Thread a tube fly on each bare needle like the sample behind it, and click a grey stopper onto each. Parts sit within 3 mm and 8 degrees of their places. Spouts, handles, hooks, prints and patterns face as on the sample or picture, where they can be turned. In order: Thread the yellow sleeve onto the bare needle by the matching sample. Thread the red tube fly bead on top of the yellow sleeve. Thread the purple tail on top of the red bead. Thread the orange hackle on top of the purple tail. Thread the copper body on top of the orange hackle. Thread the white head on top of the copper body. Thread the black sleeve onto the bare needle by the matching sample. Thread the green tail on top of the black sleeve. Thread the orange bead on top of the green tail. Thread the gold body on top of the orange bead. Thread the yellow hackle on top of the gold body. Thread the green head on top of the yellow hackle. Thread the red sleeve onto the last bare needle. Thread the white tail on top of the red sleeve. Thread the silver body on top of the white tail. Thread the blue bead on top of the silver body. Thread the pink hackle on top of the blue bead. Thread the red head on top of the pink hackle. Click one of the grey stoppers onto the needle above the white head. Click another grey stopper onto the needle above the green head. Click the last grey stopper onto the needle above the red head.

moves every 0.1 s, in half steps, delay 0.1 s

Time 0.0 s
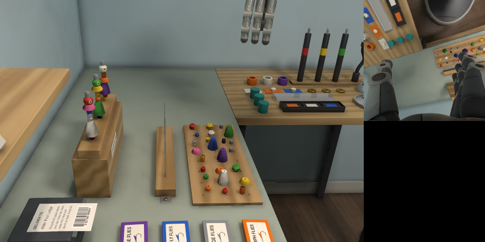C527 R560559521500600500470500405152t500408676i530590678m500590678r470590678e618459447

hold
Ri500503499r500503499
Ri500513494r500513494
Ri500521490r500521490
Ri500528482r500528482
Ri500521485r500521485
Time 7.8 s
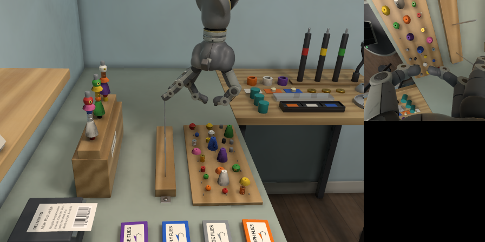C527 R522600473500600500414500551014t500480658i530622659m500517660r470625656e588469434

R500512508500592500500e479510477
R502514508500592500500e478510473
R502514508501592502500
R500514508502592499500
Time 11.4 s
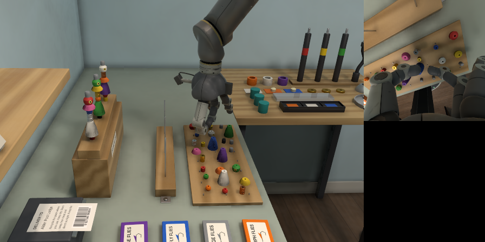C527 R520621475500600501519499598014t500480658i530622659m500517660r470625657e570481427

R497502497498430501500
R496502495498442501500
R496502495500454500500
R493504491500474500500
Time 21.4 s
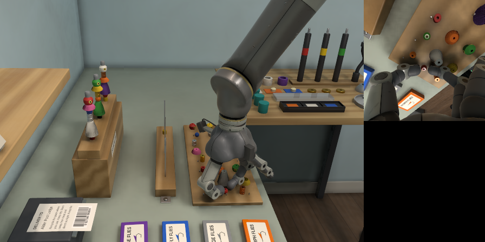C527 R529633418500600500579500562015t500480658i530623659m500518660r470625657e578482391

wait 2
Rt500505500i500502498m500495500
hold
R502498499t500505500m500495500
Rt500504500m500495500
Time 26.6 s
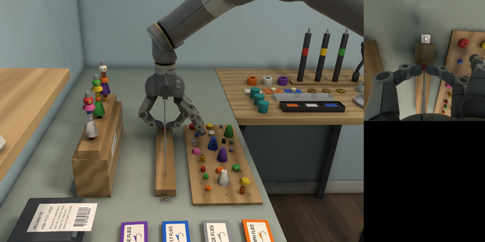C527 R490626483500600500600500506007t500483658i530610668m500513660r470610668e550508422

R500486500t500499500m500501500
R500474500t500497500m500502500
R500448500t500496500i500501499m500505500r500501499
R500424500t500492500i500507495m500509500r500507495
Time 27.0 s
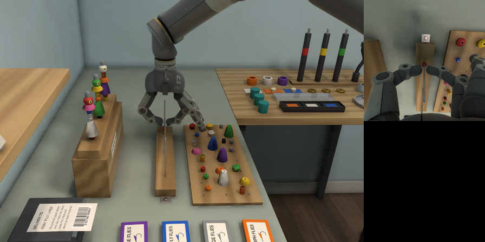C527 R489619483500600500600500506010t500482658i530610667m500515660r470610668e552504421

R500416500i500510493r500510493
R504422499i500511492
R514442490i500508494r500508494
R527464480499502498500i500505496r500506495
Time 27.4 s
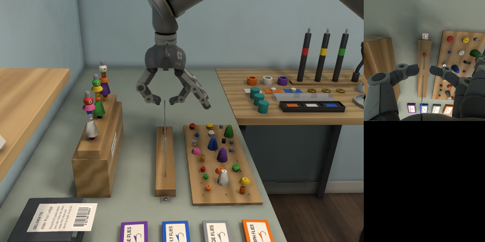C527 R491602482499600500600501506024t500476658i530622660m500523660r470620661e557496419

R549488467499506498500
R566508454500512500500i500501499
R574522447500518500500
R576528447499520498500
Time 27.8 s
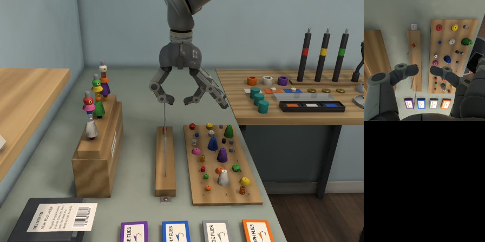C527 R506604472499600500600501495025t500475658i530624657m500523660r470624657e565487410

R575534449499522498500
R574538452501524498500
R569542451499522498500e520496455
R566546454499520498500e516498462
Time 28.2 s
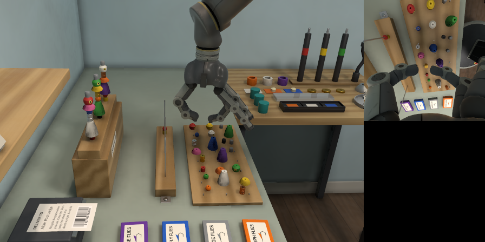C527 R521611462499600500598501480025t500475658i530624657m500523660r470624657e571484400

R557544461499516498500
R544538471499510498500
R526530482
R514520490
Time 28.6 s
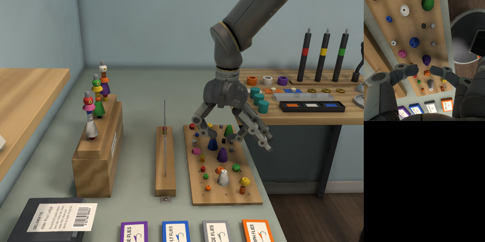C527 R530620455500600500596500471025t500475658i530624657m500523660r470624657e573484396

R507510496500500500500
hold
hold
hold
R499510502
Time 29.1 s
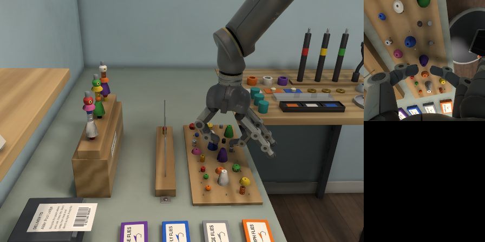C527 R531621455500600500596500471025t500475658i530624657m500523660r470624657e573484396

R498522501
R498528501
R498530501
R500528500
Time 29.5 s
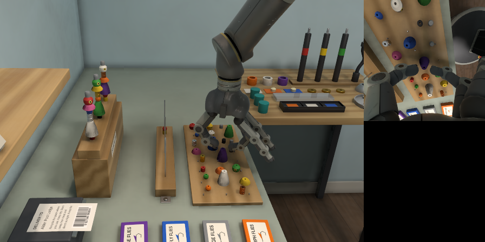C527 R531626455500600500596500471025t500475658i530624657m500523660r470624657e569487397

R500524500
R500514500
R502506499
R502504499
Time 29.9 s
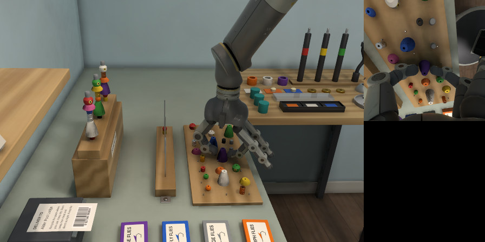C527 R531631455500600500596500471025t500475658i530624657m500523660r470624657e567489398

R500502500
hold
hold
Rt500505500m500495500
hold
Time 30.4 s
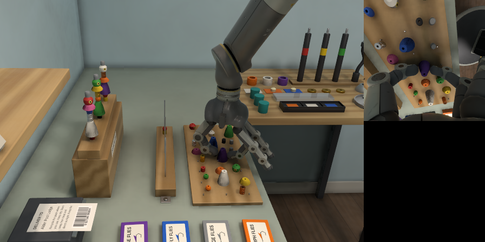C527 R531631455500600500596500471025t500475658i530624657m500523660r470624657e567489398

R502498499t500505500m500495500
Rt500504500m500495500
Rt500499499i500499501m500498498r500499501
Ri500496504r500496504
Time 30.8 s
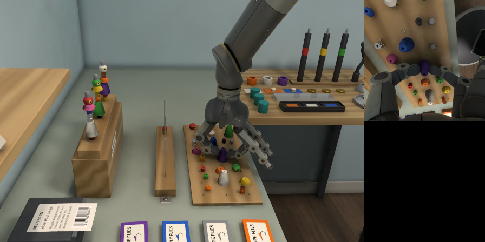C527 R531631455500600500596500471017t500479659i530624657m500519661r470624657e567489398

Ri500494505m500498498r500495505
R500494500t500501499m500498499r500493505
R499484502i500498502m500498500r500497502
R491470507i500497502
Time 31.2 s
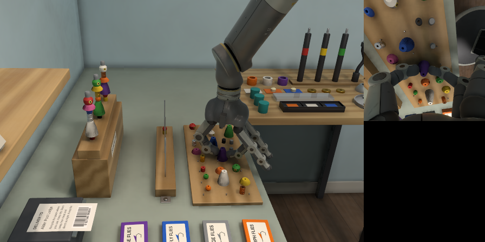C527 R531629455500600500596500471017t500477658i530619662m500518660r470617663e568488397

R479458514r500498501
R460446526i500498501
R445440539i500499501
R437440547
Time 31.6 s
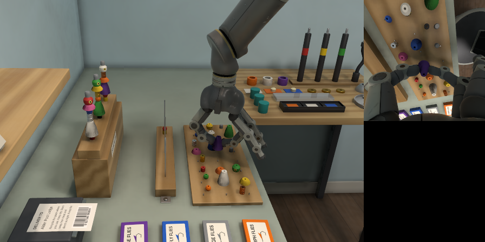C527 R523618460500600500596500471017t500478658i530616664m500518660r470616664e569486399

R431442551
R427446550
R427450550
R428454552
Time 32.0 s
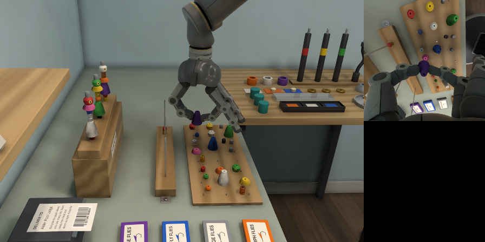C527 R509607470500600500596500471017t500478658i530616664m500518660r470615664e564490405

R428456552
R436464545
R446472536
R463486525
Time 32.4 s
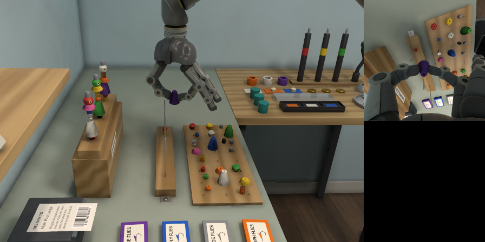C527 R494598481501600500596499471017t500478658i530616665m500518660r470615664e558496415

R479498514
R491500507
hold
hold
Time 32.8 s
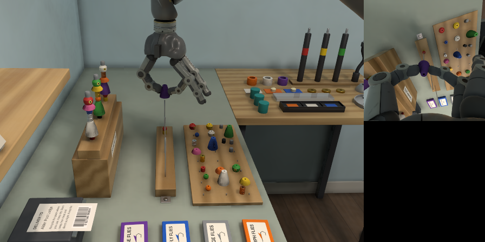C527 R490597484500600500596500471017t500478658i530616665m500518660r470615664e556498417

R500500500
hold
R500506500
R500512500
R500514500
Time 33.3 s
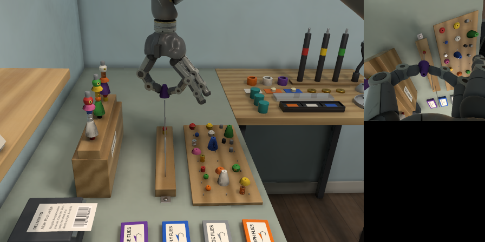C527 R490598484500600500596500471017t500478658i530616665m500518660r470615664e556498417

R500516500
R500522500
R500532500
R500550500
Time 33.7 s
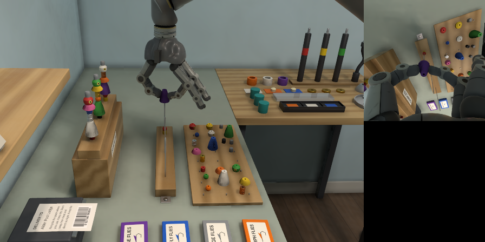C527 R490603483500600500596500471017t500478658i530616665m500518660r470615664e554500417

R500566500
R500570500
R501560502
R500542500
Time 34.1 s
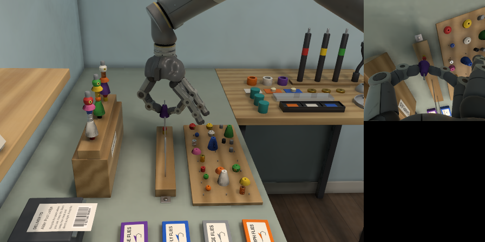C527 R490616484500600500596500471017t500478658i530616665m500518660r470615664e550507418

R500526500
R500510500
R500502500
hold
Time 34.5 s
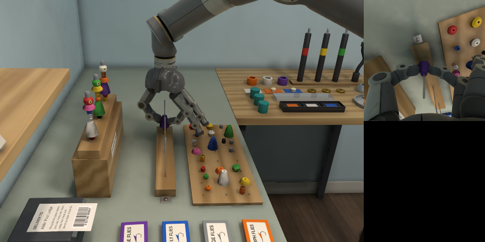C527 R490621484500600500596500471017t500478658i530616665m500518660r470615664e550509418

hold
R500498500m500499499
R500496500t500500499m500499500
R500486500t500498500m500502500
R500472500t500497500m500503500
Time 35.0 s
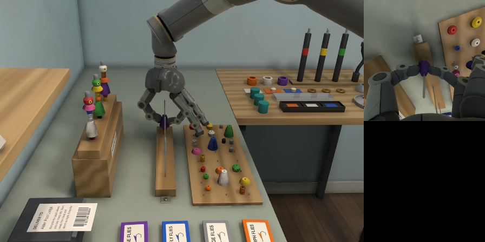C527 R490620484500600500596500471018t500477657i530616665m500519660r470615664e550508418

R500446500t500496500m500504500
R501424498t500498500i500502498m500504500r500502499
R508416491i500505496r500506496
R519424480500502500500i500507494r500507495
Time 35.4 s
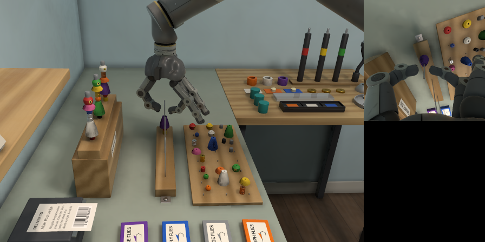C527 R490607483500600500596500471025t500475657i530616664m500522660r470617663e555500416

R535446461500504500500i500507495r500506495
R550472444499508498500i500505496
R560498433499510498500
R563516430499512498500r500502499
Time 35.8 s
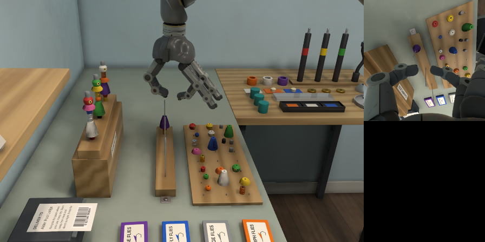C527 R500598471499600500594501466026t500474657i530624657m500523660r470623658e564490406

R563530430499514498500
R562538432499514498500
R558544435499514498500
R557548438499514498500
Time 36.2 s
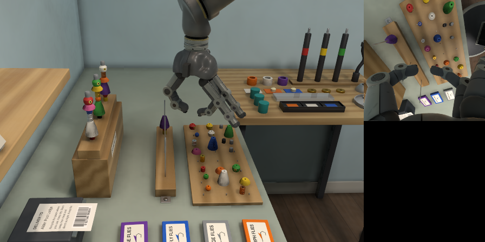C527 R514606456499600500590501456026t500474657i530624657m500523660r470625657e572486394

R555552438499512498500
R552552441499512498500
R544550452500508500500
R535544463500504500500
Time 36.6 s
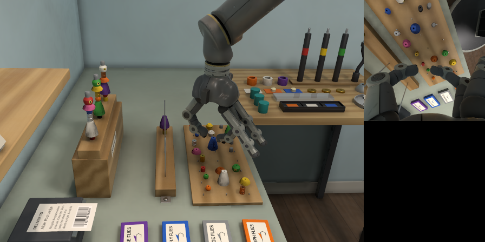C527 R526617443499600500586501448026t500474657i530624657m500523660r470625657e576486385

R522532477499502498500
R509520489
R503510497
R502504499500500500500
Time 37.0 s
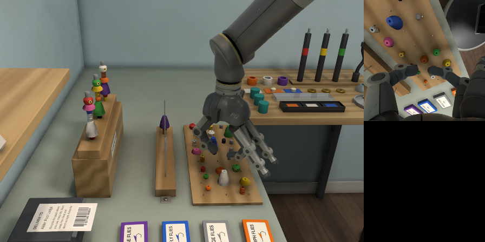C527 R529622440500600500585500447026t500474657i530624657m500523660r470625657e576488383

R500500500
hold
R500502500
R500512500
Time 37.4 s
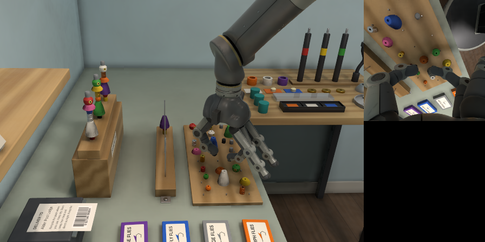C527 R529623440500600500585500447026t500474657i530624657m500523660r470625657e576488383

R498524501
R498532501
R500536500
R501534502
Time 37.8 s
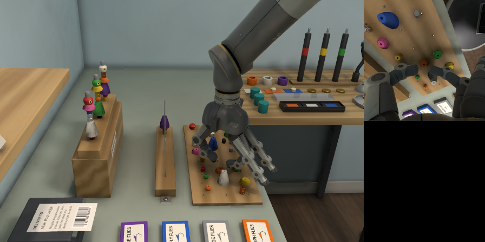C527 R529629440500600500585500447026t500474657i530624657m500523660r470625657e572492383

R500528500
R500516500
R500508500
R500504500
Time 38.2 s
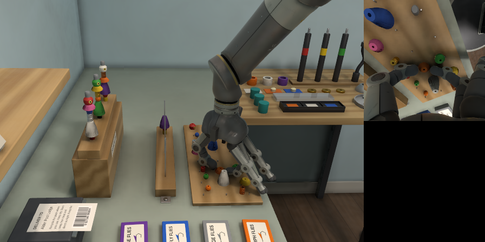C527 R529634440500600500585500447026t500474657i530624657m500523660r470625657e569494383

hold
hold
Rt500505500m500495500
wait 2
Rt500503500m500495500
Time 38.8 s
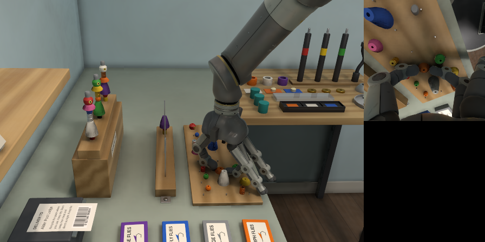C527 R528634440500600500585500447019t500478657i530624657m500520660r470625657e569494383

Rt500500499m500498499
Rt500502498i500497502m500493497r500495504
Rt500505497i500493506m500489494r500493506
Rt500506497i500492507r500493506
R500496500t500507497i500492506m500488495r500492506
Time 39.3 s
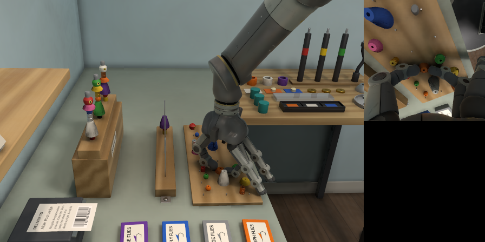C527 R529634440500600500585500447019t500477657i530620661m500519660r470621660e569494383

R500490500i500492506r500492506
R497480505i500492506r500492506
R491468513t500508496i500497502m500488494r500492505
R476456526500498500500i500499500r500492505
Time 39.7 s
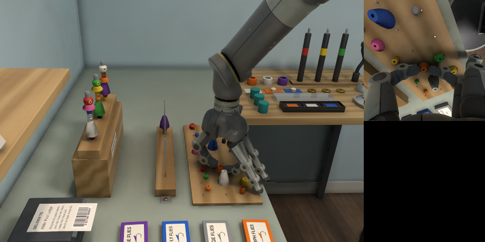C527 R528629441500600500585500447018t500477658i530608670m500519660r470611667e571492384

R462448542500494500500r500492505
R451446556500488500500i500498501r500492505
R447448561500482500500i500494503r500492505
R445450562500478500500
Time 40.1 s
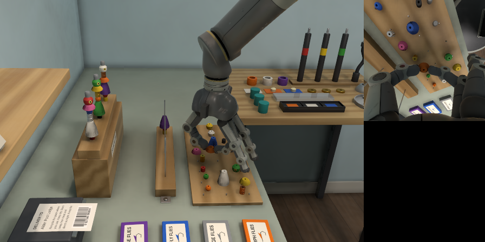C527 R519619451500600500589500454018t500477658i530607670m500519660r470603673e569490391

R445454562500476500500i500494503r500496502
R443456564500474500500i500494503
R443458564500474500500
R443460564500476500500i500495502r500499500
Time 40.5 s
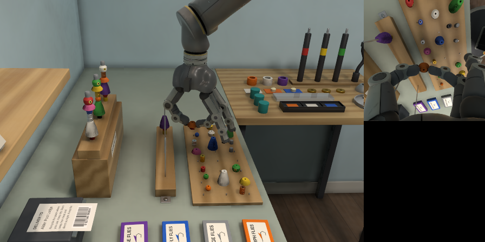C527 R506608465501600500596500472018t500477658i530599674m500519660r470598675e564491403

R442462565501480502500
R444468560501484502500i500497501r500498501
R453474553501488502500
R465484539501492502500
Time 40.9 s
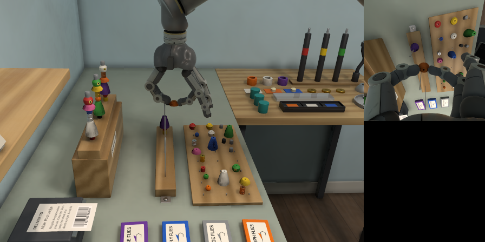C527 R494601479501600500599499486018t500477658i530595676m500519660r470596676e558495415

R478494525
R489500513
hold
hold
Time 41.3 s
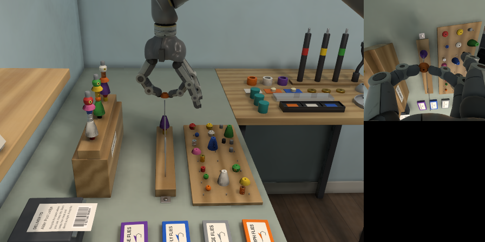C527 R490599484500600500599500488018t500477658i530595676m500519660r470596676e556497418

hold
hold
R498506501
R498512501
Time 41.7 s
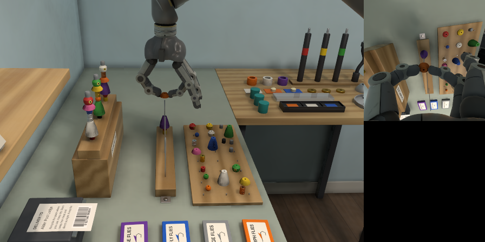C527 R490600484500600500599500488018t500477658i530595676m500519660r470596676e556497418

R500516500
R502516499
R502522499
R500530500
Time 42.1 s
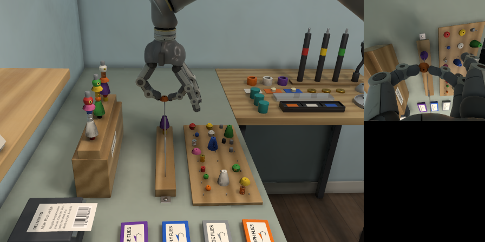C527 R490604484500600500599500488018t500477658i530595676m500519660r470596676e555499418

R500544500
R500550500
R500540500
R500524500
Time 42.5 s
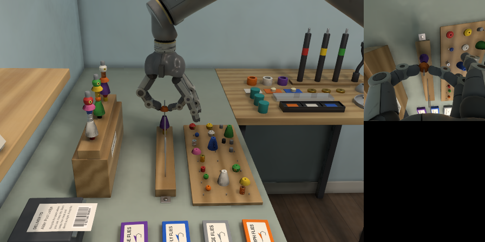C527 R490613484500600500599500488018t500477658i530595676m500519660r470596676e552503418

R501510502
hold
R500500500
hold
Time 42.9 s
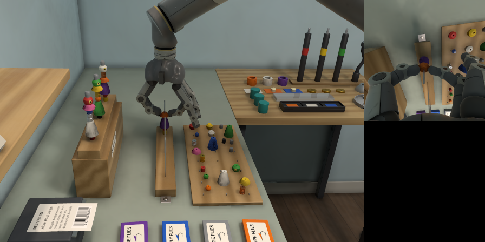C527 R490615484500600500599500488018t500477658i530595676m500519660r470596676e552504419

Rt500506497m500490495
Rt500502499m500497499
Rt500499500m500501500
Rt500498500m500502500
Rt500496500m500504500
Rt500497500i500510495m500504500r500510495
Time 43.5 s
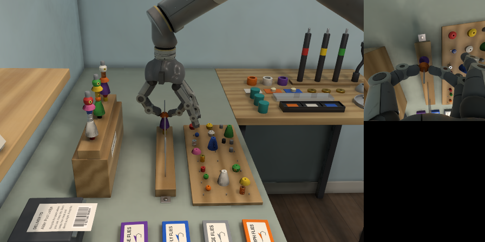C527 R490615484500600500599500488020t500477658i530595676m500520660r470596676e552504419

Ri500519489r500517490
Ri500520488r500517490
Ri500519487r500515490
Ri500513490r500514489
